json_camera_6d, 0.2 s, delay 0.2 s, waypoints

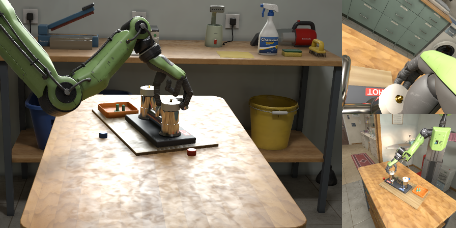R -1 -33 1601, -5 96 28, 99 8 -10, 51, tips 15 14 125, 24 80 125, 6 80 125, -10 43 56. Base. Camera 547, 4 -96 -28
{"arm": {"position": [-0.001, -0.033, 1.601], "rotation": [0.120, -0.268, 0.956, 0.991, 0.083, -0.101], "gripper": 0.051, "thumb": [0.015, 0.014, 0.125], "index": [0.024, 0.080, 0.125], "middle": [0.006, 0.080, 0.125], "ring": [-0.010, 0.043, 0.056]}, "base": [0.000, 0.000, 0.000]}

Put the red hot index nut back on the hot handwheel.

{"arm": {"position": [-0.001, -0.039, 1.599], "rotation": [0.120, -0.267, 0.956, 0.991, 0.082, -0.102], "gripper": 0.061, "thumb": [0.015, 0.009, 0.124], "index": [0.024, 0.085, 0.125], "middle": [0.006, 0.085, 0.125], "ring": [-0.010, 0.041, 0.063]}, "base": [0.000, 0.000, -0.001]}
